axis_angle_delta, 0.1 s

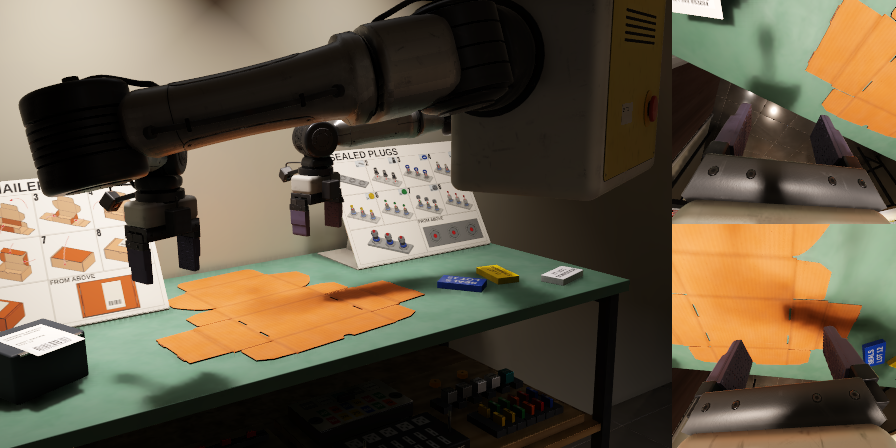R 532 -167 154, 0 0 -100, -6 -100 0, 88. L 490 258 174, 0 0 -100, -6 -100 0, 74. Base. Camera -285 900 442, 57 -79 -21, -81 -58 -2

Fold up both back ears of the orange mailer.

right position: -0.1 -3.3 -2.1; rotation: 0.00 0.00 -1.00 4.0; gripper: 4.8
left position: 3.8 -4.0 -2.3; rotation: 0.00 0.00 -1.00 3.5; gripper: 3.4
base: 0.0 0.0 0.0
